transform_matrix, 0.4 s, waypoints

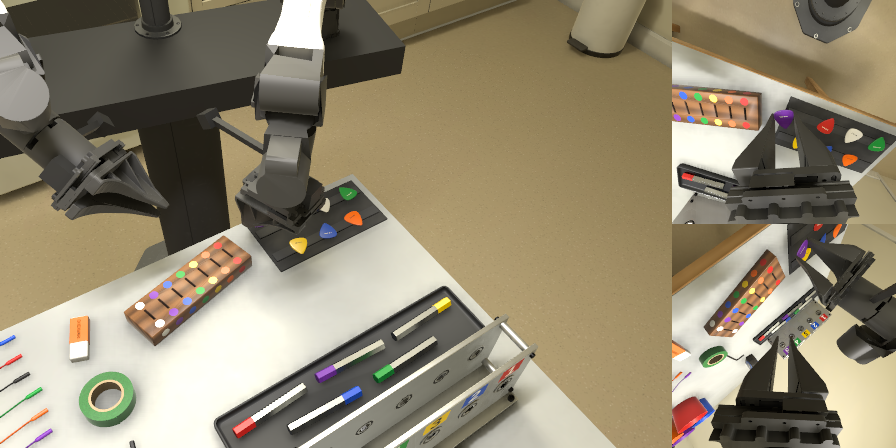R 490 -108 137, 62 56 -56, 1 70 71, 14. L 471 20 49, -2 -11 -99, -60 80 -8, 26. Camera 1039 -135 709, -58 30 -76, 39 92 6
right matrix: -0.787 0.006 0.617 0.490 0.442 0.703 0.557 -0.108 -0.430 0.711 -0.556 0.137; gripper: 0.014
left matrix: -0.801 -0.598 -0.022 0.471 -0.592 0.798 -0.113 0.020 0.085 -0.077 -0.993 0.049; gripper: 0.026

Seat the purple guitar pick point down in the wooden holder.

right matrix: -0.789 0.006 0.614 0.500 0.442 0.700 0.561 -0.083 -0.426 0.714 -0.556 0.126
left matrix: -0.531 -0.847 -0.015 0.496 -0.749 0.478 -0.458 -0.026 0.395 -0.232 -0.889 0.077; gripper: 0.025
